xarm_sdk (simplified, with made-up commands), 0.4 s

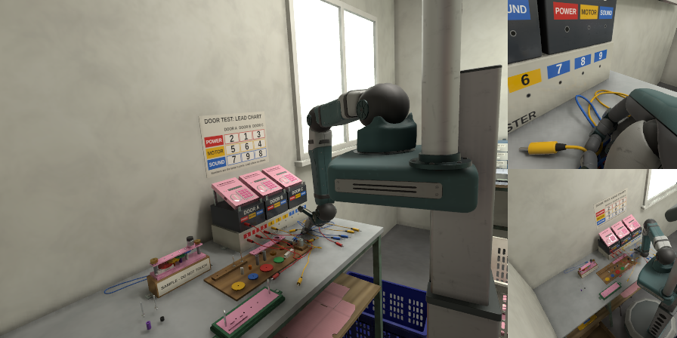R 466 -331 1, 60 7 -80, 16 -99 4, 0, tips 18 36 106, 20 49 107, 6 44 68. Camera -75 733 527, 58 -79 -18, -81 -57 -10
arm.set_servo_cartesian([466.2, -331.5, 0.5, 177.2, -37.2, 10.9])
arm.set_gripper_position(0)
arm.move_thumb(17.8, 35.9, 106.5)
arm.move_index(20.2, 49.1, 107.1)
arm.move_middle(6.2, 44.0, 68.2)

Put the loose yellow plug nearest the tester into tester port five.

arm.set_servo_cartesian([461.7, -330.4, -2.3, 177.3, -37.2, 10.6])
arm.move_thumb(17.5, 39.4, 105.0)
arm.move_index(20.4, 46.4, 105.5)
arm.move_middle(6.2, 44.0, 67.2)
